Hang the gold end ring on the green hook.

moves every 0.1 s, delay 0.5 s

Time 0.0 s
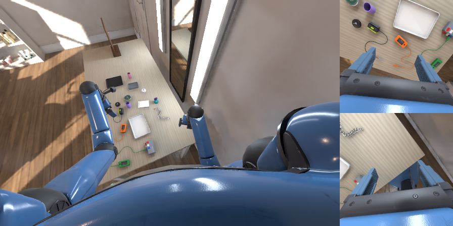C560 R530687335496599513599506486094e552651253 L405669355504599510555506417094e429638279

hold
B499501500
B497504499
B494509498
B491513496
B488517495
B486521495
B484525494
B481528493
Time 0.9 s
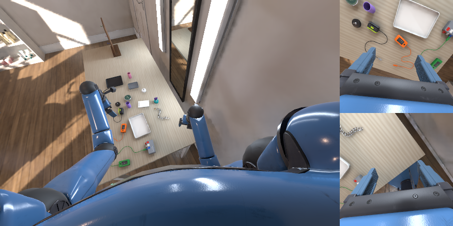C560 R530688335495599512599506486094e551651252 L405669355504599510555506417094e428638278

B479531492
B477534491
B475536490
B474538490
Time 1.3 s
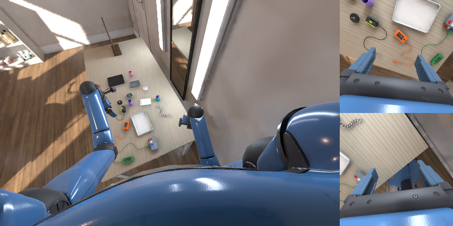C560 R530687335496599513599506486094e552651253 L405669355504599510555506417094e429638279

B473540489
B472542489
B471543489
B471543489
